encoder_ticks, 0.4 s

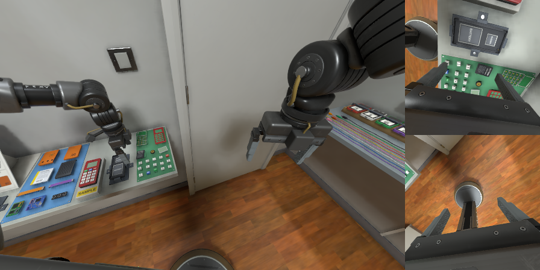R joints 136 27 -97 133 -70 39 -159, 352 -157 321, 0 0 -100, 0 -100 0, 110. L joints 114 47 -128 103 -67 11 76, 509 385 106, 0 0 -100, 92 39 0, 110. Torso joints 823. Camera 131 7 594, 72 5 -69, 7 -100 0
3599,2358,946,3566,1251,2496,237,110,3340,2580,595,3220,1286,2177,2916,110,823

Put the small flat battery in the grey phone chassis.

3600,2359,948,3569,1252,2497,241,110,3217,2506,621,3043,1330,2171,2793,61,823
